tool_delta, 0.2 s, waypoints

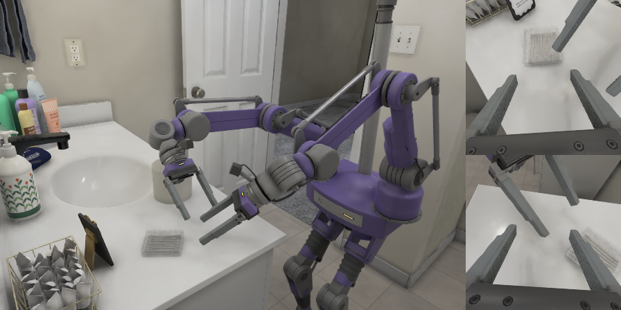R -70 437 684, 52 64 -57, -74 0 -68, 80. L -52 456 627, -78 62 -6, -8 0 100, 80. Camera 509, 1 38 92, 100 -3 0

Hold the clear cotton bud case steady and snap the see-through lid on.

R499501501500500501500 L502500493500500500500
